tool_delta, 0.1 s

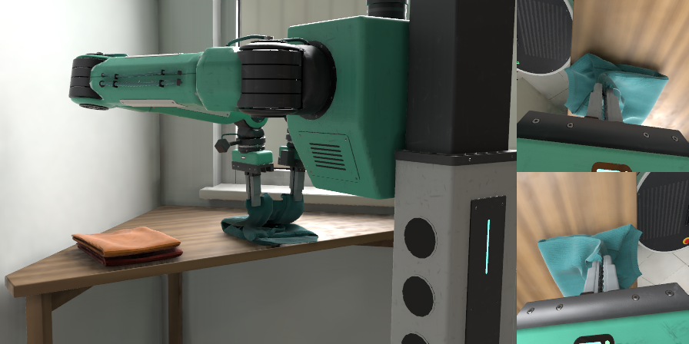R 95 245 1570, -6 100 -4, 54 0 -84, 4. L -9 246 1499, 6 100 4, -56 0 83, 4. Base. Camera 347, 0 12 99, 100 -1 0

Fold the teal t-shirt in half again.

R500510519500500500496 L502490519500500500498 B500500500
